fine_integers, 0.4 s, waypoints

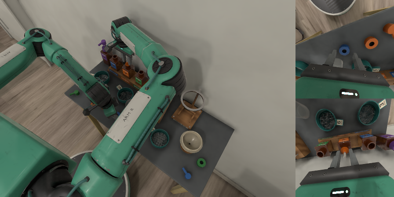R 670 12 937, 1 0 -100, 14 99 0, 28. L 422 -58 827, 13 -11 -99, 61 79 0, 54. Base. Camera 175 -392 1617, 44 25 -86, 49 -87 0
66961,1222,93717,2145,31265,61,2828,42203,-5832,82744,9634,28201,-873,5409,0,0,0

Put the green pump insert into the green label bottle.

66297,-796,98688,2168,31340,-54,3428,42199,-5876,82729,9635,28200,-856,5409,-32,1,0
